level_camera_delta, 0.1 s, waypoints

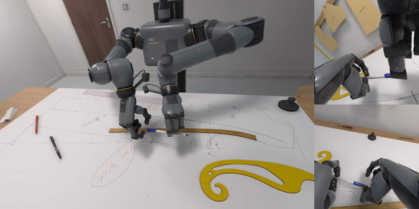R -87 389 371, 46 88 8, -46 32 -83, 14, tips 18 25 107, 26 67 109, 6 44 75, -13 40 66. L 6 395 341, 1 92 -38, -11 38 92, 0, tips 15 -37 107, 24 -52 109, 6 -45 63, -14 -43 57. Camera 475, -7 60 79, 99 11 0

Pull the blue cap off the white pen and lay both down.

R505510505512509491496t500505498i499494498m500500498r500500499 L500500500501499499501t506487494i499513490m500500501r500501500
